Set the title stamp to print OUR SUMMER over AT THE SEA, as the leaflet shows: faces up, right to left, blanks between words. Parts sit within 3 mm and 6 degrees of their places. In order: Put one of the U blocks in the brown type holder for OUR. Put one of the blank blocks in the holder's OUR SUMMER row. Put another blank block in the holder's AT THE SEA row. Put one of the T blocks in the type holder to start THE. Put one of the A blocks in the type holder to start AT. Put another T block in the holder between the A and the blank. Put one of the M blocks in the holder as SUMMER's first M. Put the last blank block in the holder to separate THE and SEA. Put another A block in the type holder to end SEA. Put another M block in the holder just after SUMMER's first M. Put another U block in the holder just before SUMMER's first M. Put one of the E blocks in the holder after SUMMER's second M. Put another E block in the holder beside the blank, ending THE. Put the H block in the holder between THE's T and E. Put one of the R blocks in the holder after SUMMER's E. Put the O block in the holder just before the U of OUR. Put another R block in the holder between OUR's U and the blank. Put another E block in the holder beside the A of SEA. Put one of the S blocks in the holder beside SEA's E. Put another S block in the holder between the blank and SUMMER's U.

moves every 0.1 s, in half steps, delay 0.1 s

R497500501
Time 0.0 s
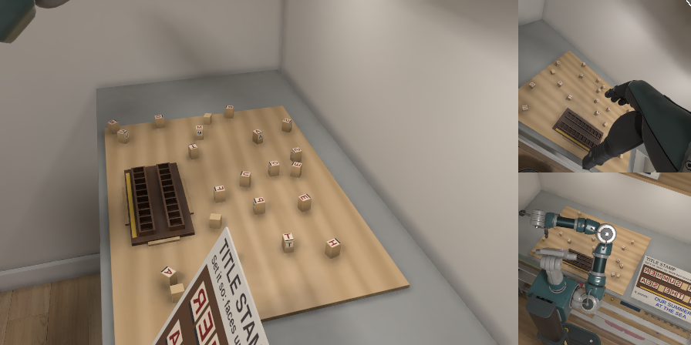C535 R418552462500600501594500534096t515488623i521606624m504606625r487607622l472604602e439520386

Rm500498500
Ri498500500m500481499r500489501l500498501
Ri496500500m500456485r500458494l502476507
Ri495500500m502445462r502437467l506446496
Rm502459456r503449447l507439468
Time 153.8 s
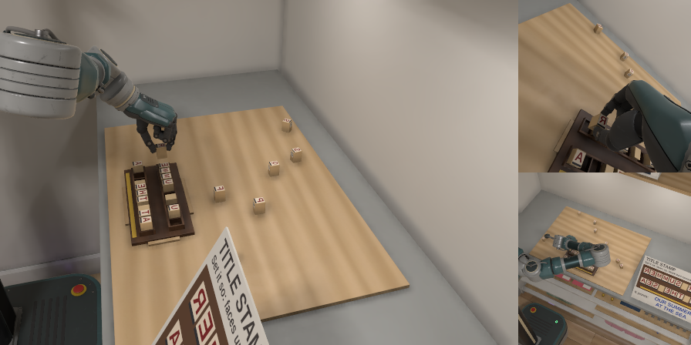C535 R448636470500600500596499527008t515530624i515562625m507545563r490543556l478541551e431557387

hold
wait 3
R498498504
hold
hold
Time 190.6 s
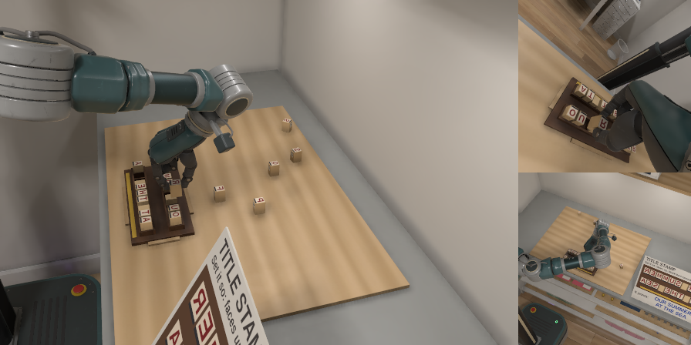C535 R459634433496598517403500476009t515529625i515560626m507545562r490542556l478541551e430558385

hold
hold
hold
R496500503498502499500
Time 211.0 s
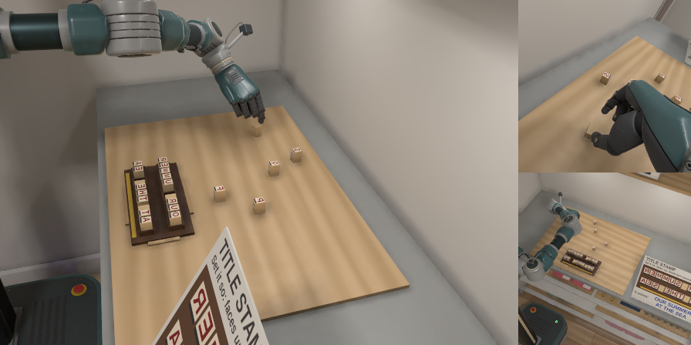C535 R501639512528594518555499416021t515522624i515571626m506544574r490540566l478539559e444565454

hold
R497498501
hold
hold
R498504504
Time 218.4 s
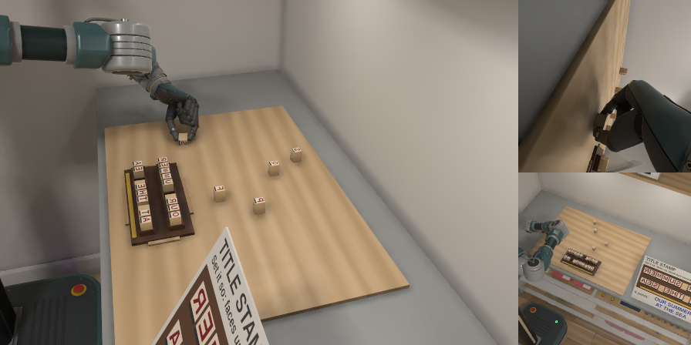C535 R456650506506557418600500507009t515530624i515561625m506545563r490543555l478542550e436581472

hold
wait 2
Rt501512497i502487496
Rt501506499i501494499
Rt500499500i500501500
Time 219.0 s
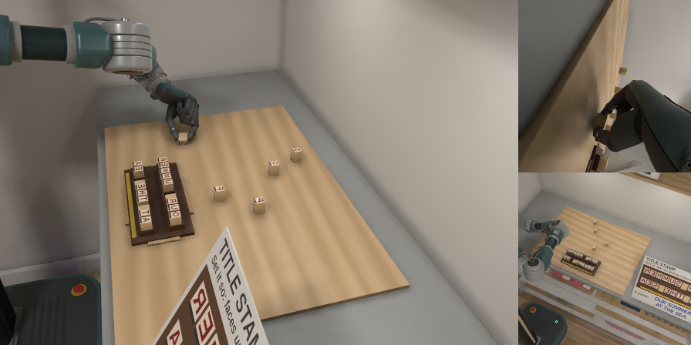C535 R456650506506557418600500507009t515529624i515561626m506545563r490543555l478542550e436581472

hold
R498500499t500498500i500502500
Rt500498500i500502500
Rt500496500i499504500
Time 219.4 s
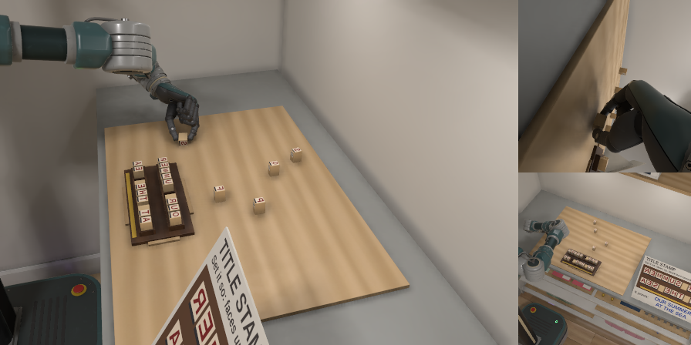C535 R456650506506557418600500507013t515527624i515564626m506545563r490543555l478542550e436581472

Rt500497500i499504500m500500502r500499501l500499501
Rt500499500i500503500r500499502l501497503
Rm500499507r500498506l500499504
Rt500501500m500499504r500499504l501499506
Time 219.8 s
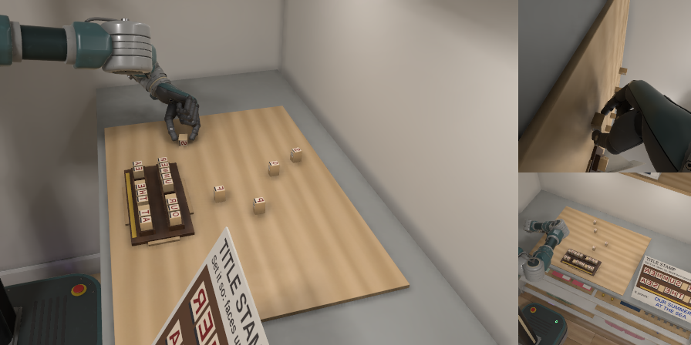C535 R456650506506557418600500507017t515525624i515568626m506545564r490542557l478540552e436581472

R498488499t500497500i500504500m500499507r500498506l501499505
R498472499m500500505r500499505l500500503e504472505
R497464501m500500505l500500502e506462501
R497462501504500500500r500500502l500500502e508464498
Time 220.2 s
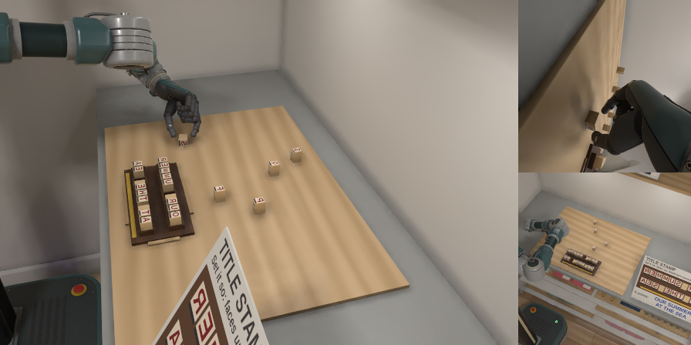C535 R456647506506558418600499507020t515523624i515572626m506543572r490540564l478540558e437578472

R499454497512500502500r500500501
R499442497521502502500r500500501
R500452496531502501500e524454447
R499476493539500503500e522450446
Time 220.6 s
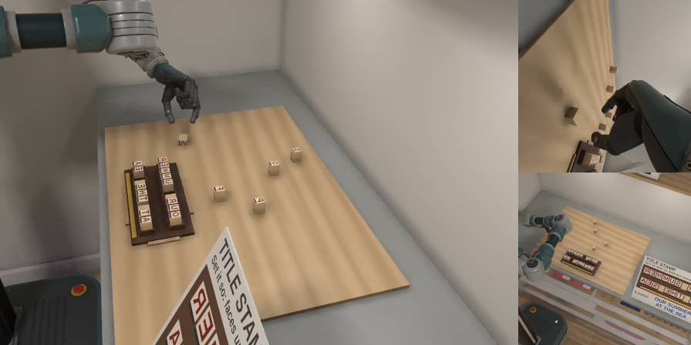C535 R456637506505567426600500506021t515522624i515572626m506543574r490540566l478539560e440569468

R499490493544500503500
R498494492544502503500
R498496492546502504500
R499496493546500504500
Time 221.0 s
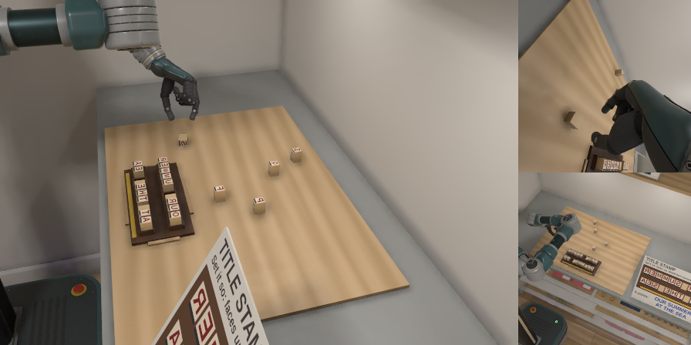C535 R456635505503587452600500506021t515522624i515572626m506543574r490540566l478539560e444562454

R499496493544500503500
R497498494544500503500
R497500494546500504500
R499500493546500504500
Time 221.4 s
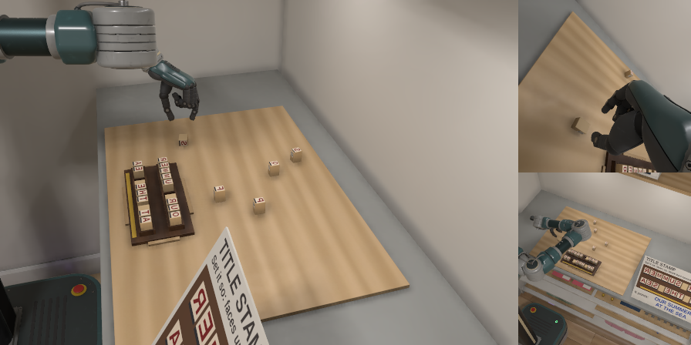C535 R456635505501599488600500506021t515522624i515572626m506543574r490540566l478539560e446563431

R499498493544500503500
R498500492544500503500
R498508492541500504500
R498520492535500503500
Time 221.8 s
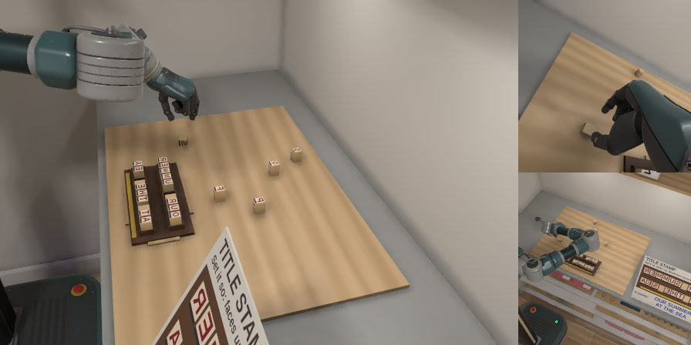C535 R456635504499599517600500506021t515522624i515572626m506543574r490540566l478539560e444567417

R498526492527500501500
R495530493518500501500
R496522495
hold
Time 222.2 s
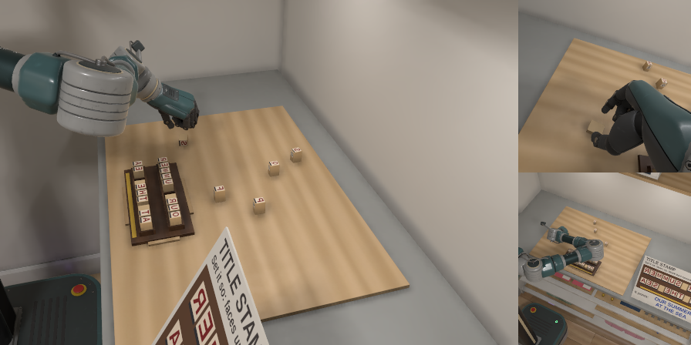C535 R455641503497594534600500507021t515522624i515572626m506543574r490540566l478539560e440574406

hold
hold
R500500500
R501504498500502500500
R501508498
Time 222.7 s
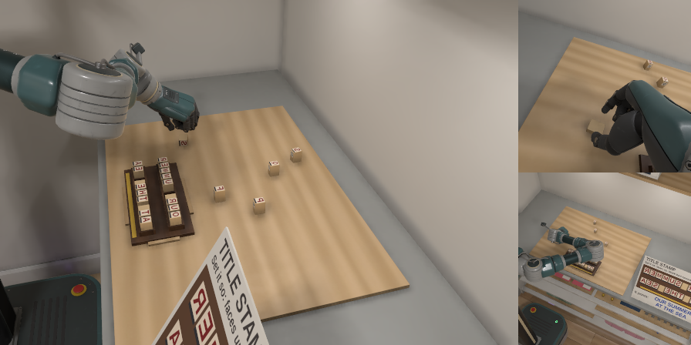C535 R456642502498594534600500506021t515522624i515572626m506543574r490540566l478539560e440575405

R503510499
R502510501
R499510502
R496510503
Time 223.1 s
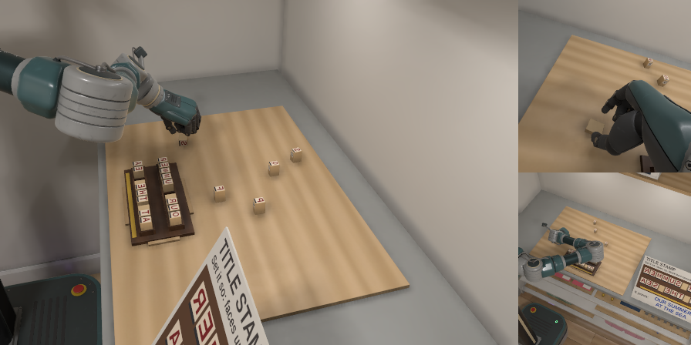C535 R457644502498594534600500506021t515522624i515572626m506543574r490540566l478539560e440576405

R497512501
R497512501
R497510501
R497510501
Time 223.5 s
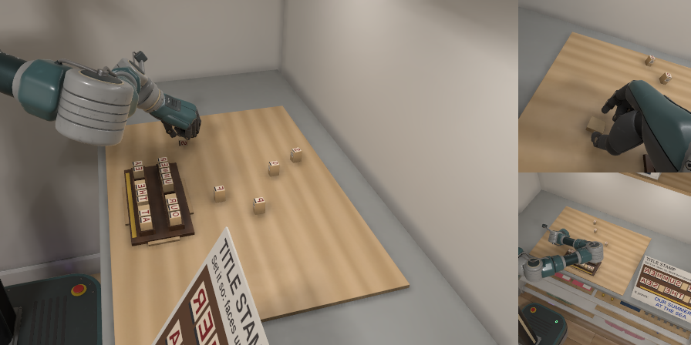C535 R456646502498594534600500506021t515522624i515572626m506543574r490540566l478539560e439578405

R499510502e501502503
R499510502e501502503
R497510501501500498500e499504502
R497510501
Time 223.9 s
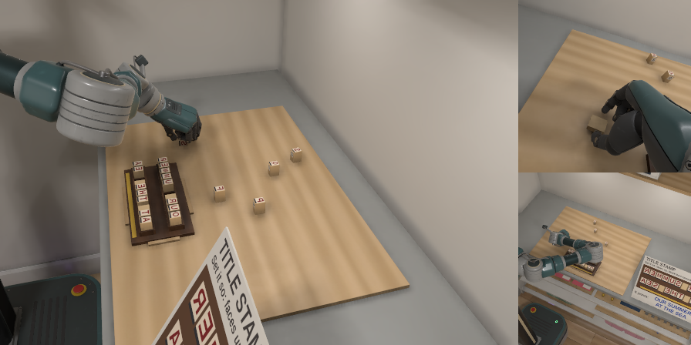C535 R457649502498594534600500506021t515522624i515572626m506543574r490540566l478539560e440579406

R497510501
R497510501
R497508501
R497500501
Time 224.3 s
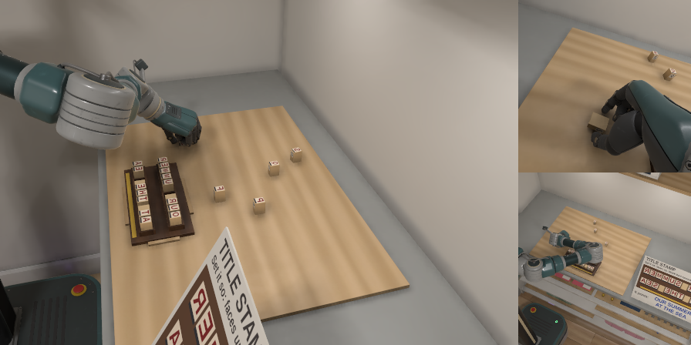C535 R457651502498594534600500506021t515522624i515572626m506543574r490540566l478539560e439580406

Ri500499499
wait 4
Ri500501500
Rt500505500i500497500
hold
Rt500505500
Rt500505500i500497501
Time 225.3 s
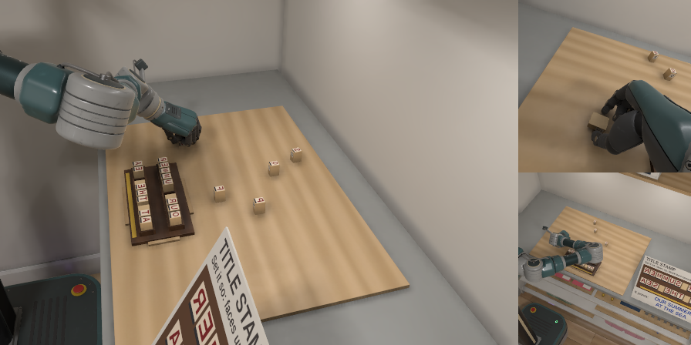C535 R456651502498594534600500506017t515525624i515570625m506544574r490540566l478539560e439580406

Rt500505500i500497501
Ri500496500
R499500502t499505500i500493500
Rt499504500
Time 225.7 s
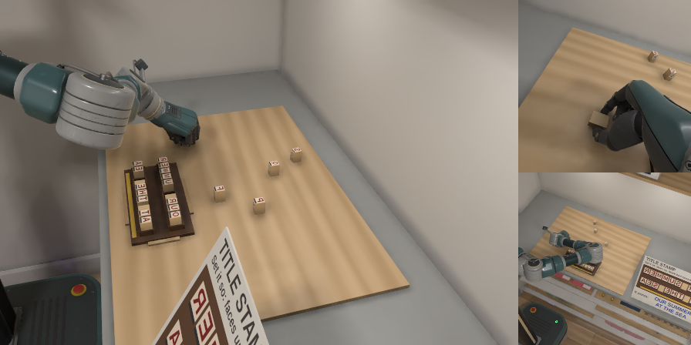C535 R457651502498594534600500506010t516530625i516567626m506544574r490540566l478539560e439580406

R496492503t500502499i500498499
R496482503t501507497i501493497m500500499r500500499l501500499
R499466502t501512496i501489496m500500497r500500497l501500497
R499454502t501508498i501493498
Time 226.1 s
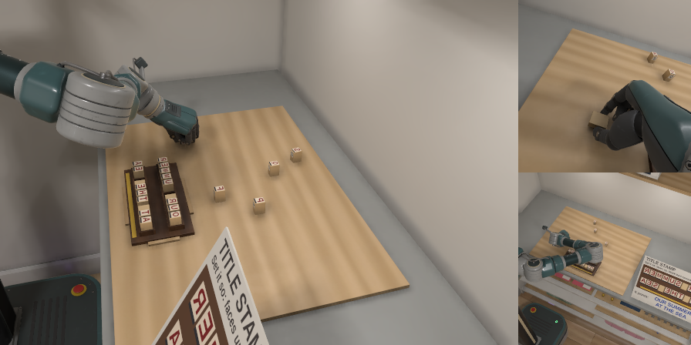C535 R456649502498594534600500506008t515531624i515564625m506544574r490540566l479539559e440579406

R500454500497500501500t501506499i501495499m500500497r500500497
R502460501494500499500t500506499m500500497r500500497l500500498
R509472500484498496500m500500497l500500498
R519488499472494494500m500500497r500500497l500500498
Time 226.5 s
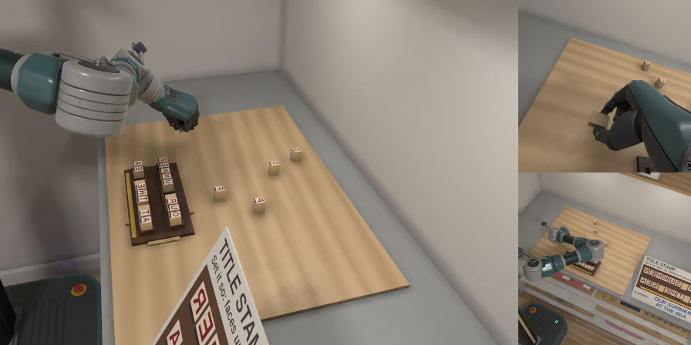C535 R457640502498595532600500505008t516531624i516564625m506544570r490540562l479539556e440573406

R529498497458492493500
R536498497447490489500m500500497r500501498l500501498
R540498497441490487500i501493498
R540500497440490488500t501506498
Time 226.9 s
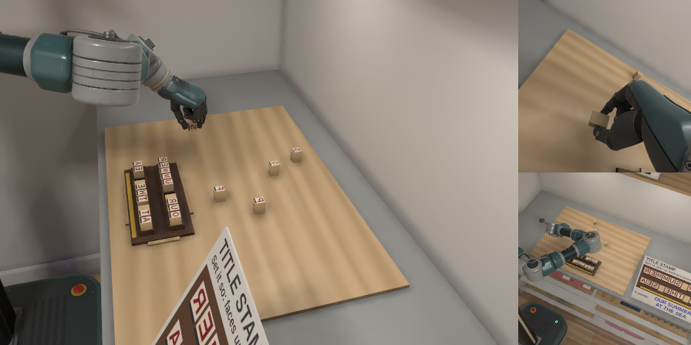C535 R465638500504600498599496513008t515531624i516564625m507544566r490540559l479540554e445564421

R541500495440490488500t501508498i501492498m500501499r500501499l500501499
R541500495439490487500t501510497i501491497m500501498r500501498
R540502494440488486500t501511497i501490497l500501498
R540502494441488487500t501512496i501488496r499501498
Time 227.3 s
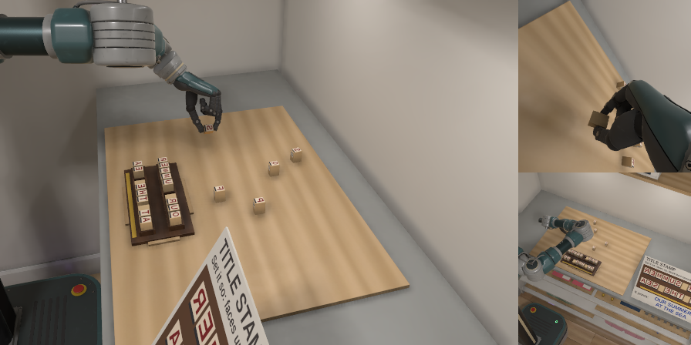C535 R474639497514588455597496522008t515531624i516564625m507545564r490542558l478541552e446560440

R537504495445490489500t502514496i502487496m500500499
R531504496453492491500r499501499
R522504496465494493500t501513496
R514502496478496495500t500511497i501489497
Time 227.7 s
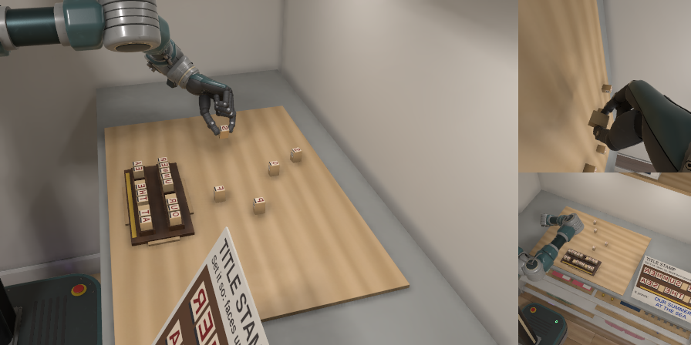C535 R482639495523566429596499529007t516532624i516564625m507545563r490542556l478542551e445560452

R505512498488496496500t500506498i500493498
R500528500t500505499i500495499m500500501r500500501
R497536501l501500501
R497532501m500500502e499536502
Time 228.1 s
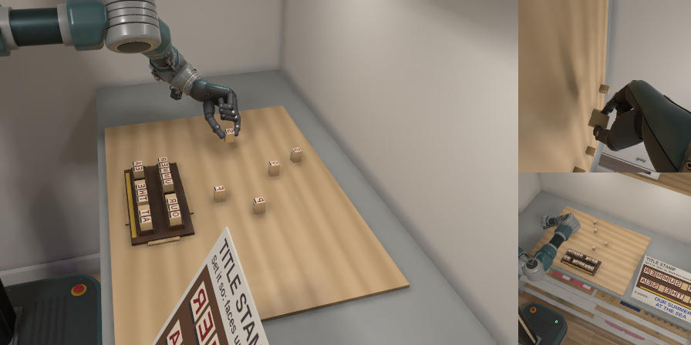C535 R485641494526558423595500532008t515531624i515564625m507545563r490542556l478542551e444563457

R496520503r500500501
R497508501
hold
R497500501
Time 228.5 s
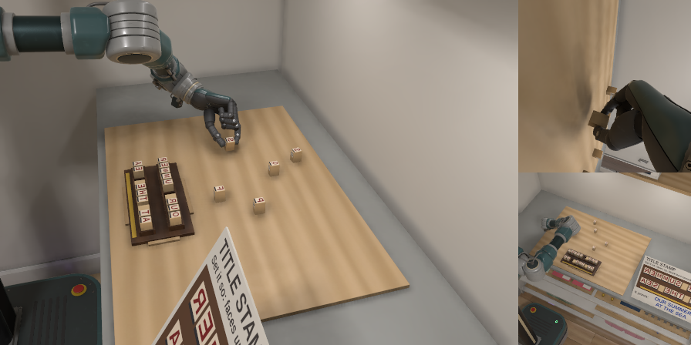C535 R484646494526558423595500532008t515531624i515564625m507545565r490542558l479542552e444568457

hold
R497502501
R497506501498500499500
R497510501
R497510501
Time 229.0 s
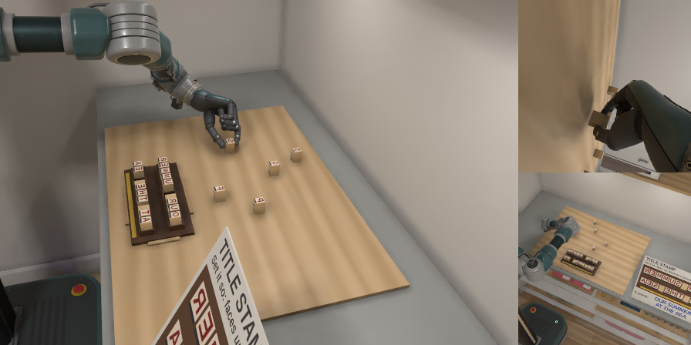C535 R484647494526557422595500532008t515531624i515564625m507545565r490542558l479542552e443568457

R498508499
hold
hold
hold
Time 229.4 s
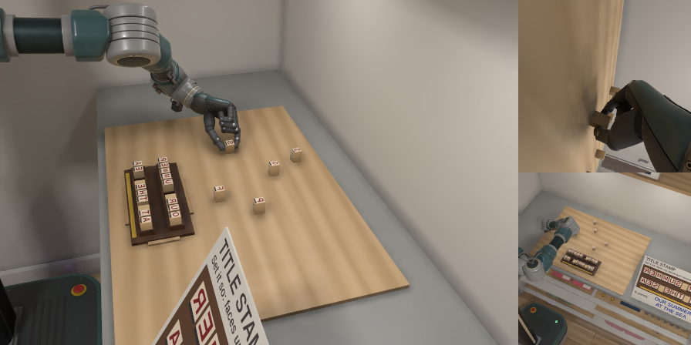C535 R484649493526557422595500532008t515531624i515564625m507545565r490542558l479542552e443570458

Rt502508498i502492498
R497504501t502509497i502490497m500500499r500500499
R497506501t502511497i502489497r500501499l500500499
R497500501t502512496i501488496
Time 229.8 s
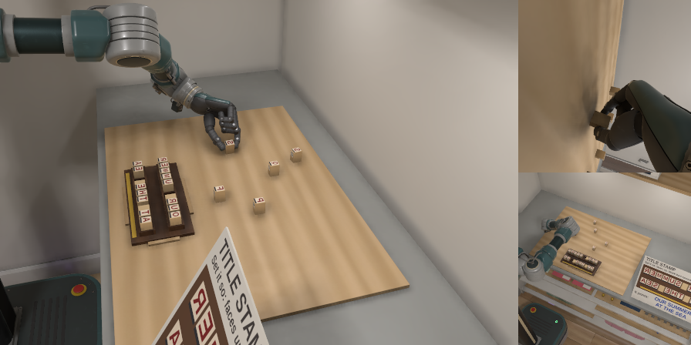C535 R484649494526557422595500532008t515532624i516564625m507545564r490542557l479542552e443570458

Rt502510497i501490497m500500499r500501499
R500496500
hold
hold
